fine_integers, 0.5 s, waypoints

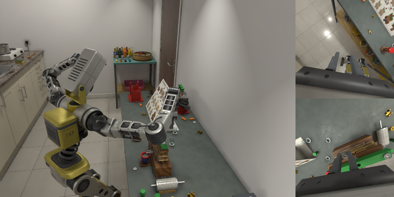R 385 -417 236, 0 0 -100, -78 -62 0, 20. L 295 270 333, 30 0 -95, 0 -100 0, 35. Base. Camera -509 -993 911, 69 58 -43, 65 -76 2
38480,-41708,23594,28297,-13634,57,1980,29519,26969,33274,31023,36,4799,3456,0,0,0

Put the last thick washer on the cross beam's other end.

37695,-32410,25690,29444,-11046,-25,1619,29627,26929,33237,31022,39,4795,3456,0,2,-8
